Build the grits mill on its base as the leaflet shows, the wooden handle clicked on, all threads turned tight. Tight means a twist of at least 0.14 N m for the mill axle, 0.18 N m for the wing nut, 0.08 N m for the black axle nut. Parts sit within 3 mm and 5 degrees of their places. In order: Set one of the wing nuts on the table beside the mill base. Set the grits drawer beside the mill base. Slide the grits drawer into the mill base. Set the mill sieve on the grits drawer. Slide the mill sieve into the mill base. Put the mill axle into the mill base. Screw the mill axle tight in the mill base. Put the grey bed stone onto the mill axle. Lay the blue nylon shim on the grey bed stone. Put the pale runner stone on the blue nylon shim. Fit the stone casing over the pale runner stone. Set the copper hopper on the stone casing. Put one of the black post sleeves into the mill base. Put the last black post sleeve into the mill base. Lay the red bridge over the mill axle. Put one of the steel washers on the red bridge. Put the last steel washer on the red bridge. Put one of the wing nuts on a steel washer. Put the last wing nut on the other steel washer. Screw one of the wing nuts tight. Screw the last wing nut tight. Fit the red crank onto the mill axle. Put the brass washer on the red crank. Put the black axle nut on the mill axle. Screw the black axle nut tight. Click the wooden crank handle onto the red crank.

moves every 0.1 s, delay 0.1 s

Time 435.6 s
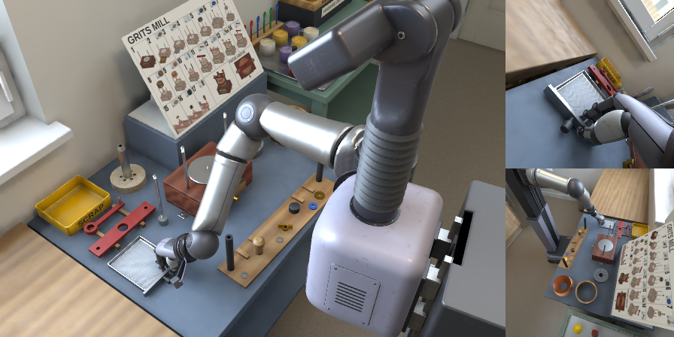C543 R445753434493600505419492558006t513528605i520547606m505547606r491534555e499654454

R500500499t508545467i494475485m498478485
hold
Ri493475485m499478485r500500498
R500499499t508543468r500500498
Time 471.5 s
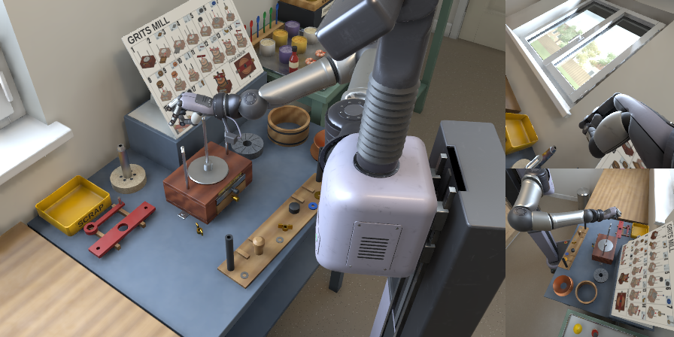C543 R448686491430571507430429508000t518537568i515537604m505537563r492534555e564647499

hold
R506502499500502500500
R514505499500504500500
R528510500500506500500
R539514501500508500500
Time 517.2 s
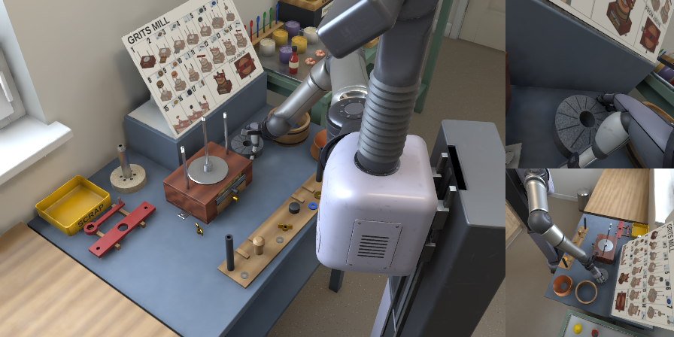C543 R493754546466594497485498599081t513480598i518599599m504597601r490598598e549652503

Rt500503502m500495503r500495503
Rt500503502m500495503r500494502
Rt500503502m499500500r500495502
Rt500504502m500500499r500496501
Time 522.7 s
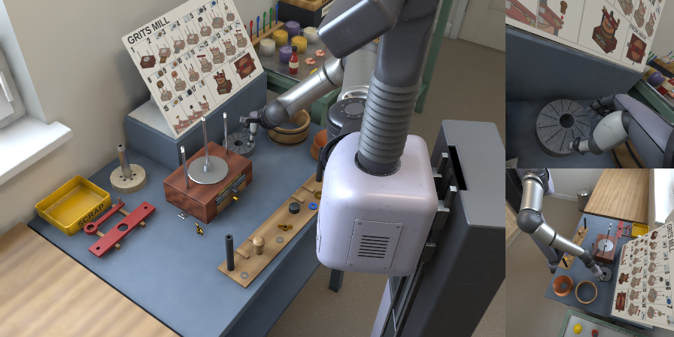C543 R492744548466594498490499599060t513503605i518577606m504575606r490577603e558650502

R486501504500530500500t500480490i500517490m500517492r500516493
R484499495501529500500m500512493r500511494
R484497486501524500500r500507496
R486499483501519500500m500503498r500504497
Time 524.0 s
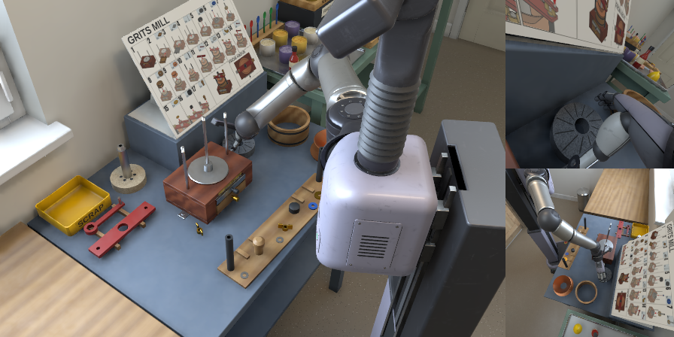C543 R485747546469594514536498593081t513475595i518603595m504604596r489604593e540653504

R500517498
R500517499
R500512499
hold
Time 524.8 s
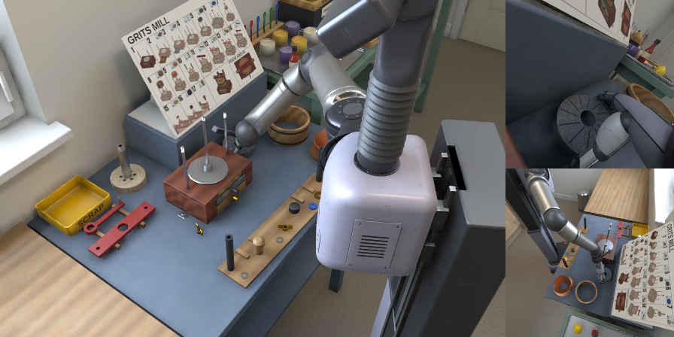C543 R485754546469594514536498593081t513475595i518603596m504604597r489604594e535655503

R500499499i500494504m500495504r500495503
Ri500498501m500494503r500496503
Rt500501501m500494503r500497503
Rt500502502m500499500r500496503
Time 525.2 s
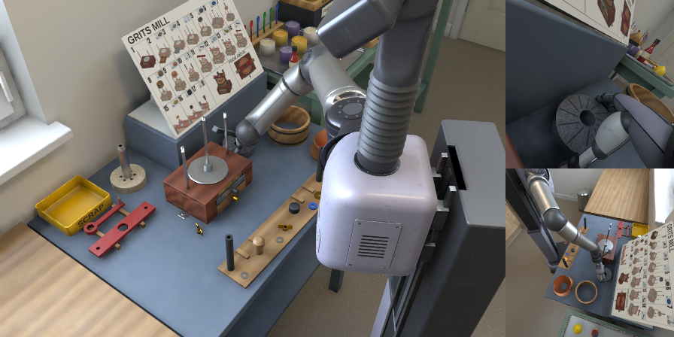C543 R485754546469594514536498593081t513481598i518599599m504598601r490597598e535655503

Rt500503502r500495503
Rt500503502r500494503
Rt500505502r500494502
Rt500506503m500499500r500494501
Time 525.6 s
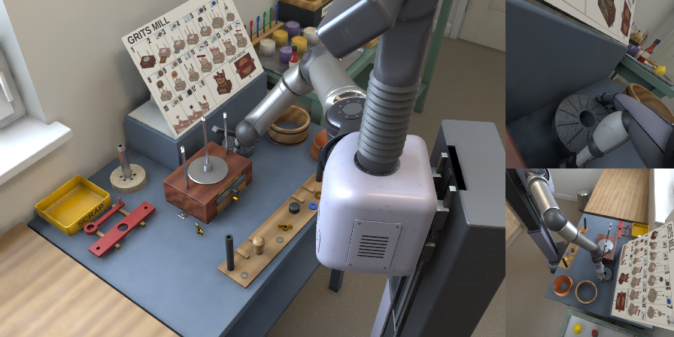C543 R485754546469594514536498593081t513483600i518598599m504597601r490592601e535655503

Rt500506503
Rt500505502r500499500
Rt500506502i499497502m500499501r500503500
Rt500508502i499496502m500498501r500502500
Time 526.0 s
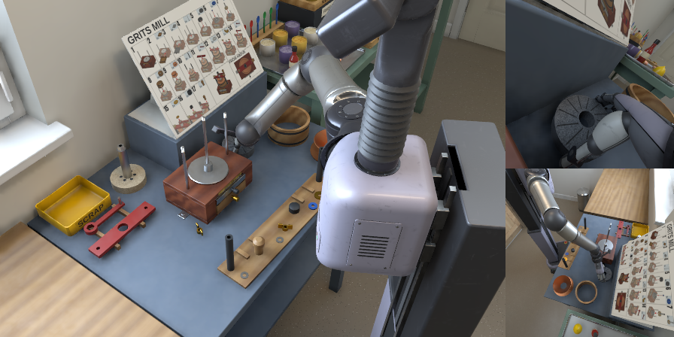C543 R485754546469594514536498593081t513489603i518598599m504597601r490590602e535655503

Rm500497501
Rt500507502i500495502m500496501r500498500
Rt499506502i500494502m500495501
Rt499507502
Rt499510502r500501500
Rt500513503
Ri500494503m500495501
Rt499512503i500493503m500494502r500498501
Rt499513502i500491503
hold
Rt499516503i499490503m500493501
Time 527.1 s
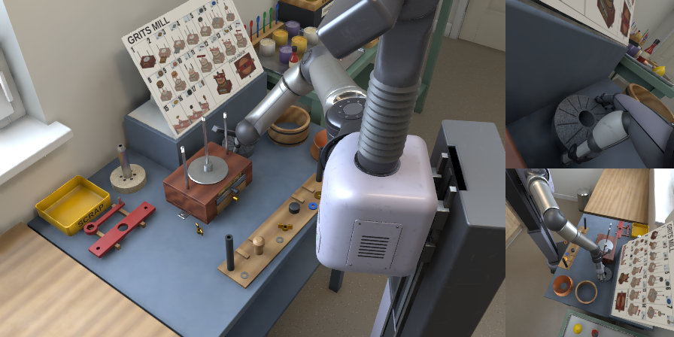C543 R485754546469594514536498593081t513492604i518596600m504596602r489590602e535655503

Rt499516503m500492501
Rt499517503i499490503
Rt499519503
Rt499521503i500489504r500498500
hold
R500499499t500523503i499487504m500491502
R500493499t500524503i499486504m500490502r501500500
R500486499
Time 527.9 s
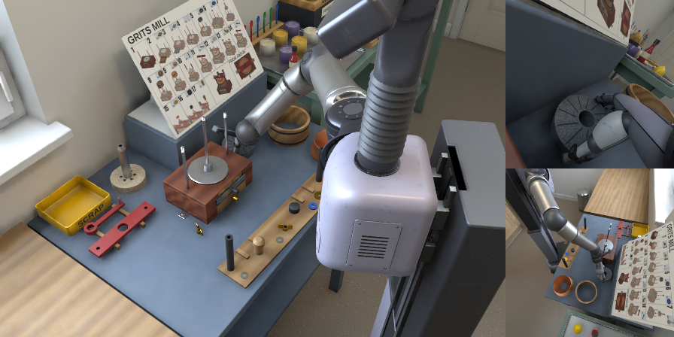C543 R485754546469594514536498593081t513493604i518595600m504596602r489590602e535655503

R500479500t500526503i499485505m500489502
R500475499
R501478499t501528503i499484505m500488502r501498501
Rt501529502i499483505r501494502
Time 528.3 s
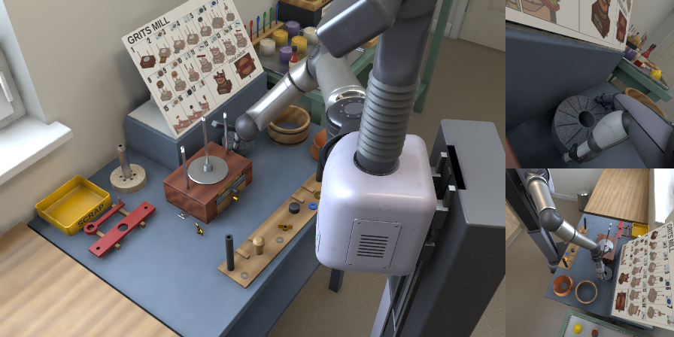C543 R485748546469594514536498593081t512493604i518596600m503596602r489591602e539653503

hold
Rt501531502i499481505m500487502r501496501
hold
hold
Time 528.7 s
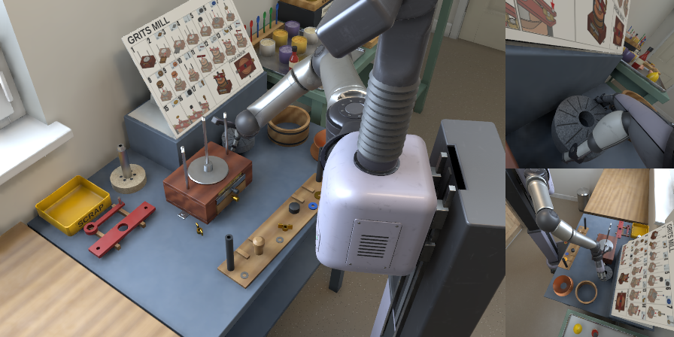C543 R485746546469594514536498593081t512494604i518596600m503596602r489590602e542652504

hold
R501489499
R502479501
R506464505500498500500
R510453510500497500500
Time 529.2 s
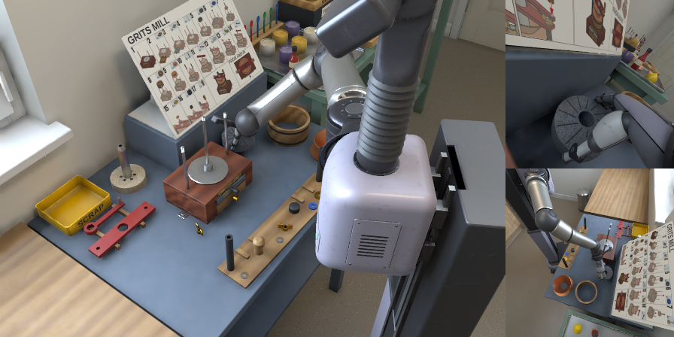C543 R485744546469594514536498593081t512494604i518596600m503596602r489590602e543652504

R515442515500495500500
R518435518501494500500
R520431519501493500500e550497488
R520428519501493500500
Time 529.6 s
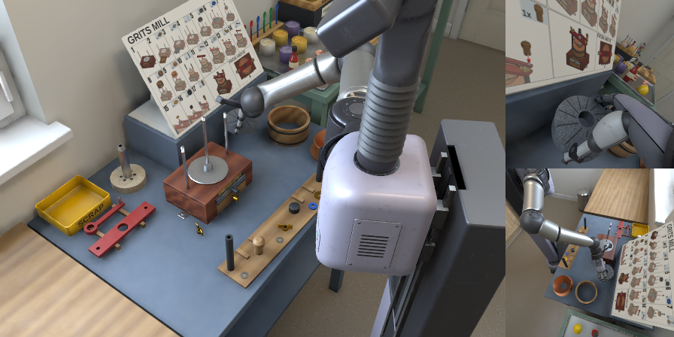C543 R489729550468594512532499595081t512494604i518596601m503596602r489590602e558651502

R518427516501492500500
R515426512501490501500
R508428501500487501500
R501431489500484501500
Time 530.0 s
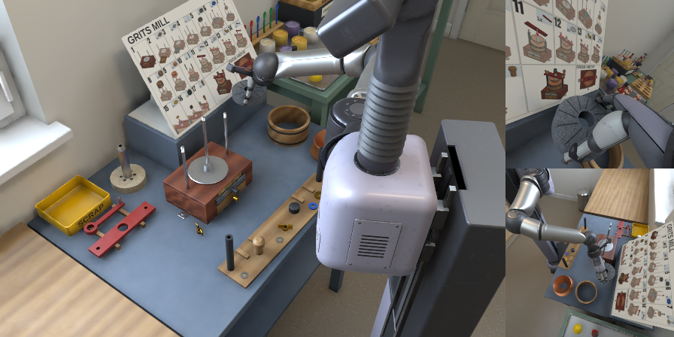C543 R494707556467594510524498597081t512494604i518596601m503596602r489590602e571650498

R490442471501480501500
R481453457501478501500
R473468445501477501500
R467478439500478501500
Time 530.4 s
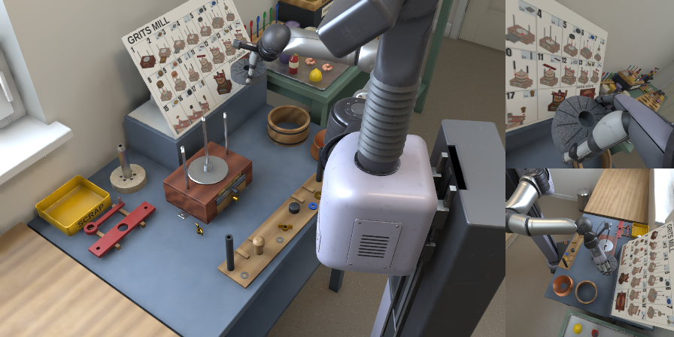C543 R493688550465593503504498600081t512494604i518596601m503596602r489590602e578649494

R465486436500478501500
R464489434500478501500
R464490435500479501500
R465490436500480501500
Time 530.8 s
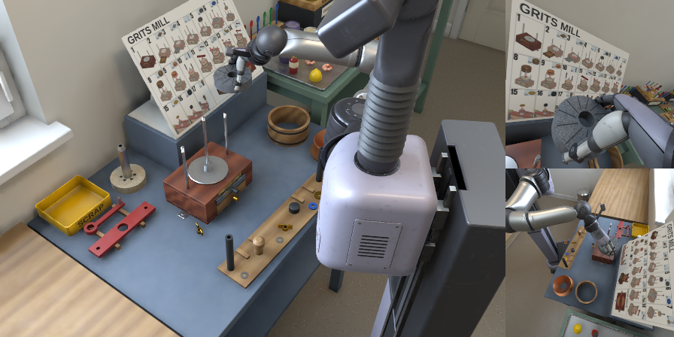C543 R483683530464593495480498598081t512494604i518596600m503596602r489590602e578650494

R466492440500484501500
R469495445500488501500
R474500454m501486502r501495501
R480506465
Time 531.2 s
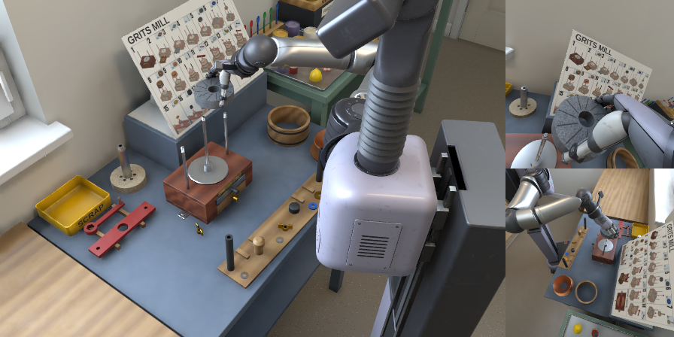C543 R472681511465593488462497593081t512494604i518596601m503596602r489590602e572649497

R488518478
R494530488
R498540494r501497501
R500546497
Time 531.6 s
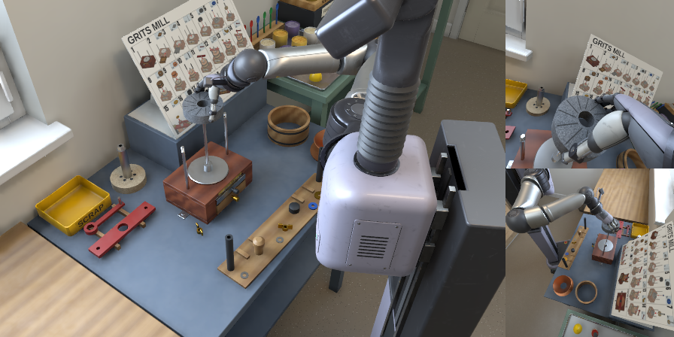C543 R467685503465593487460498592081t512494604i518595601m504595602r489589602e567649500

R500549498
R500550499t500530502r501495501
R500550499
R501550499
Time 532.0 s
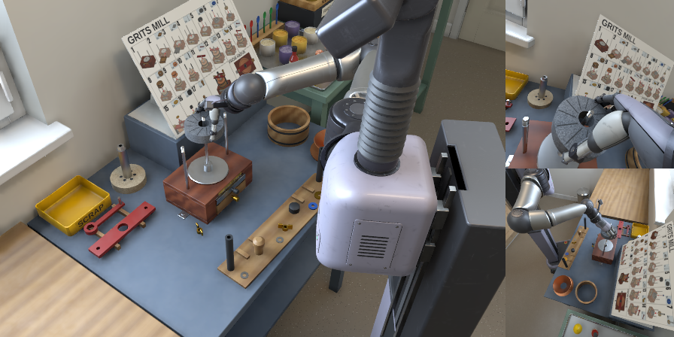C543 R466701502465593487460498592081t512494604i518595601m504595602r489590602e565649500

R501550499
R501548498r501497501
R501541498
R501531498
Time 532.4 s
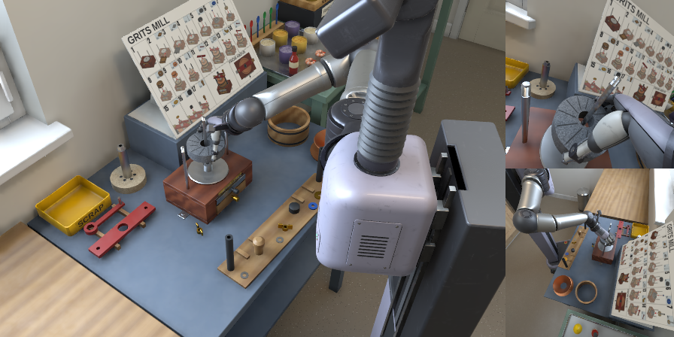C543 R466717502465593487460498592081t512494604i518595601m504595602r489589602e560649502

R501518498500499500500m500486502r501495501
hold
R500501499
hold
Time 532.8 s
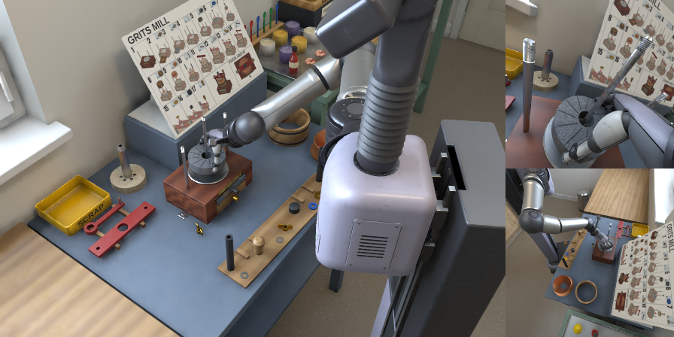C543 R467726502465593487460498591081t512494604i518595601m503595602r489589602e556650502

hold
hold
R501498498
R501500497
R501503497
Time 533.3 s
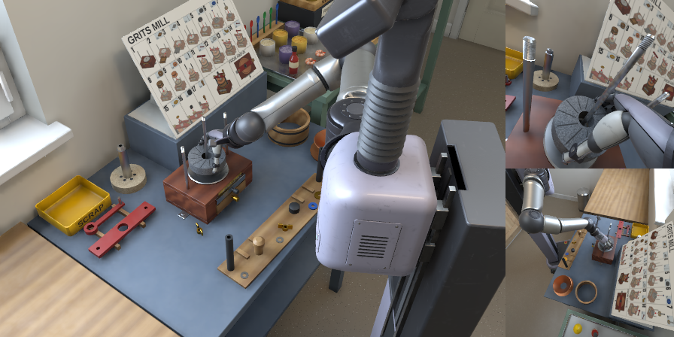C543 R467726502465593487459498591081t512494604i518595601m503595602r489589602e556650502

R500507498
R500509499
R500510499
R500510499
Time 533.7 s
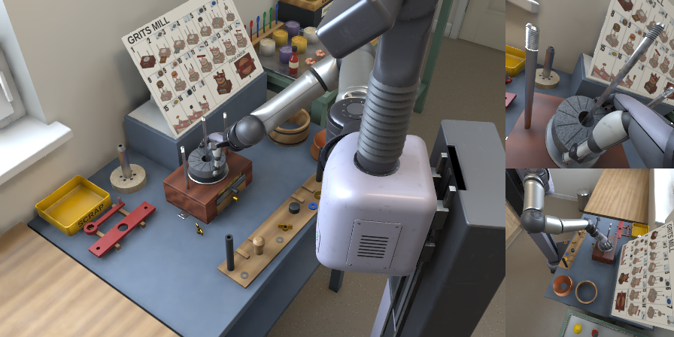C543 R467728502465593487459498591081t512494604i518595601m503595602r489589602e555650503

R500510498t500522503i499487504m500490502r501497501
R500507499t500507502i499496502m500497501r500499500
Rt500499500i500501500m500501500r500501500
Rt500499499i500502498m500502498r500502499
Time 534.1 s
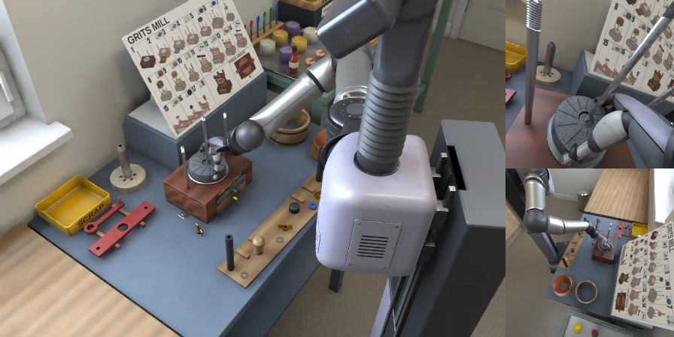C543 R466732502465593487459498591081t512491604i518596600m503596602r489590602e552651503

Rt500499499i500503498m500503498r500504498
Rt500497498i500504497m500504497r500505497
Rt501489494i500507495m500507495r501509494
Rt501488494i500503498m500503497r501509494
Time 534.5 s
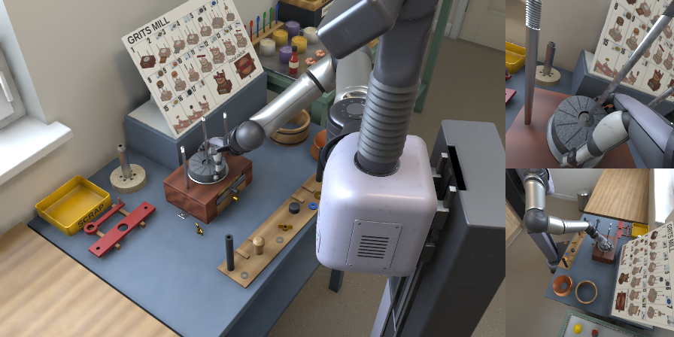C543 R467732502465593487459498591081t512489602i518600598m503600600r489594600e552651503

Rt499491495i500500499
Rt500495497i500498501
R500500499
hold
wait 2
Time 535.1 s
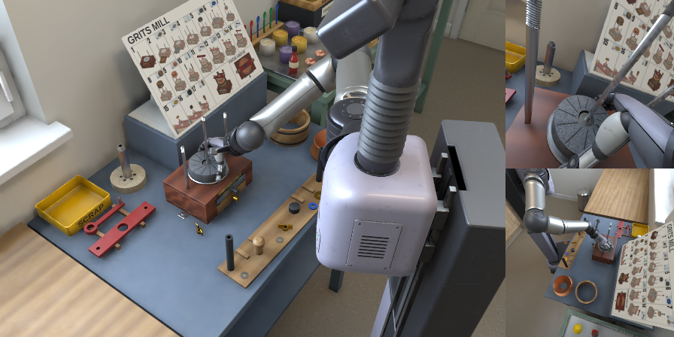C543 R467732502465593487459498591081t513477596i518601596m503602597r489602594e552651503

R500491499
R501482499
R506472502e522494497
R513466505
R522461509
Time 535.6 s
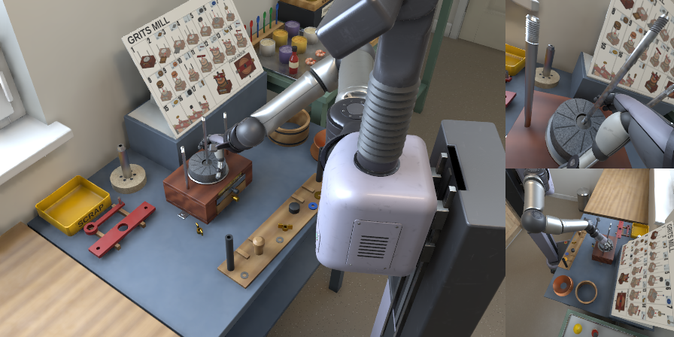C543 R467728502465593487459498591081t513477596i518601596m503602597r489602594e555650503

R528456512
R526448510
R521441510
R517436510501503500500r495506497
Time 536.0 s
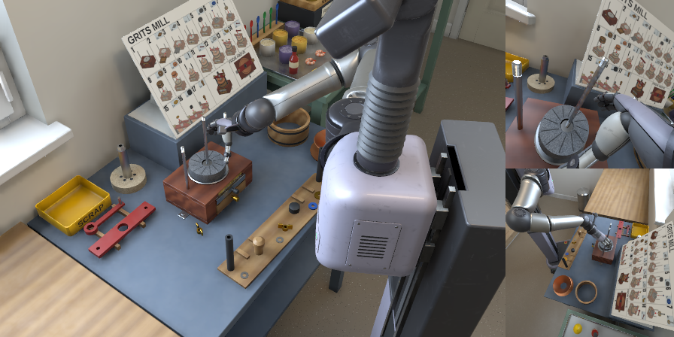C543 R473715503465593485458498591081t513477596i518601596m503602597r494598597e568648499

R514437511r493509496
R509448505r493508496
R501462500r499501499
R497478497r501499500
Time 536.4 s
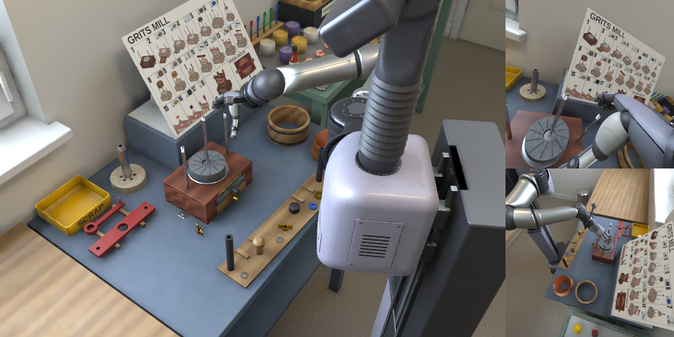C543 R478697507465593487460498592081t513477596i518601596m503602597r488604594e577645495

Rr502498501
R500496499
hold
hold
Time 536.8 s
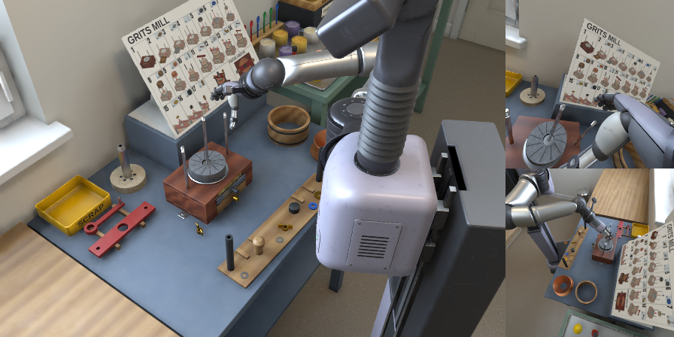C543 R477691506465593487460498592081t513477596i518601596m503602597r490603594e578645494

hold
hold
hold
R498499499
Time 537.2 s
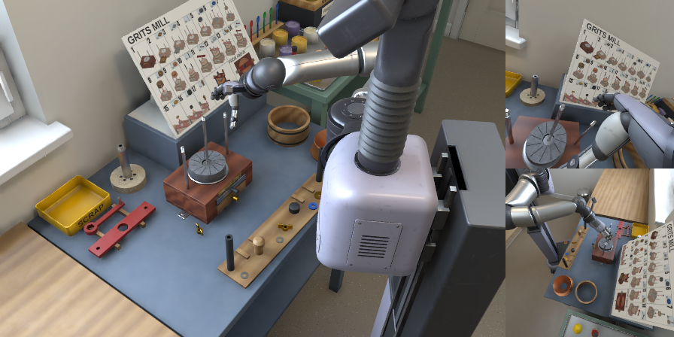C543 R477691506465593487460498592081t513477596i518601596m503602597r490603594e578645494

hold
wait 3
Rm500499501
Rt499503502i498497503m500487502r500492503
Rt500507504i496493505m500454495r500463504
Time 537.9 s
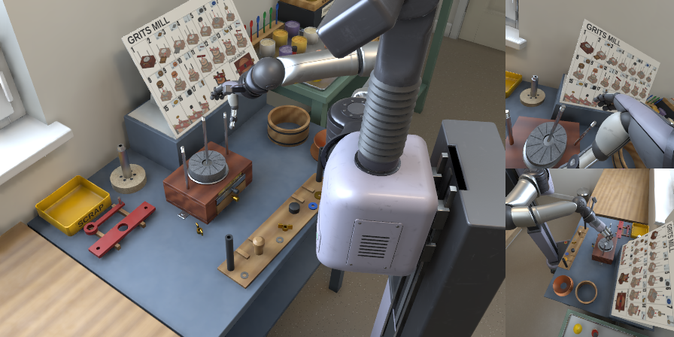C543 R477691506465593487460498592081t513477596i518601596m503602597r490603594e578645495

Rt500510506i495489506m501441477r501437483
Rt503510505i497490505m502452467r502442461
Rr502468462
Rt499504501
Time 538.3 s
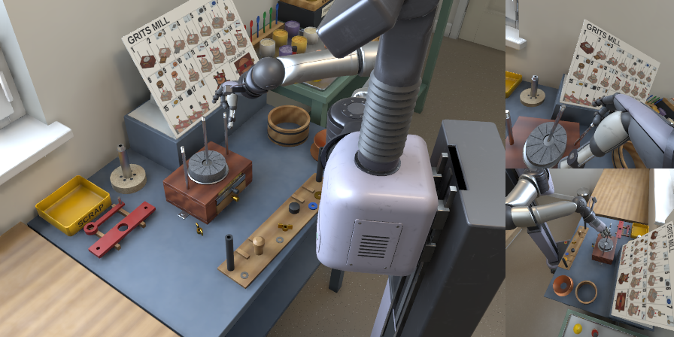C543 R477691506465593487460498592070t513486602i513592602m504544579r490542581e578645495

Rt498501501m500498494
Rm500499495r500500495
hold
hold
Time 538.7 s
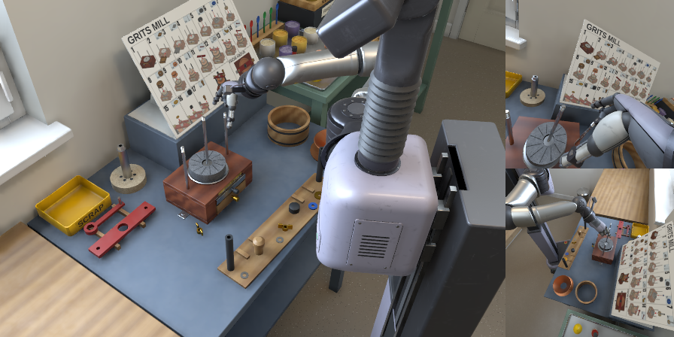C543 R477691506465593487460498592061t513489603i513589604m505537564r491534559e578645495

hold
hold
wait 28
B500505492
B500514477
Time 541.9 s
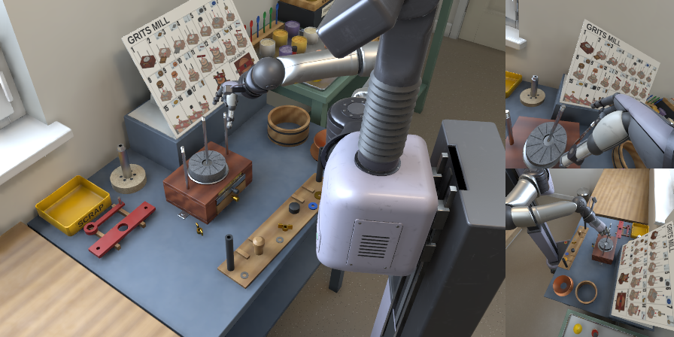C543 R477691506465593487460498592061t513489603i513589604m505537562r491534556e578645495

B499525458
B499533444
B500538434
B501540431
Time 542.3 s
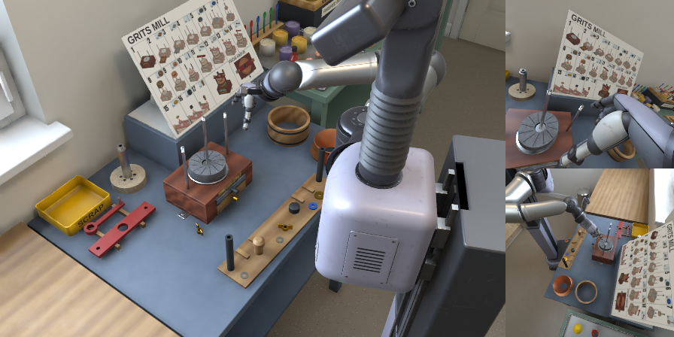C543 R491691504463593492472497596061t513489603i513589604m505537562r491534556e587645483

B500539433
B500534442
B500526455
B500516473
